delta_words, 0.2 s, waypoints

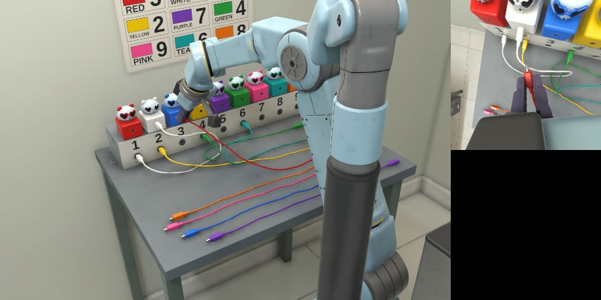R -135 509 993, -41 87 29, 59 1 81, 11. Base. Camera 666, -3 52 85, 100 5 0

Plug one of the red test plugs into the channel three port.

R right 1 down 21 away 28 cw 13 close 11 B500500500
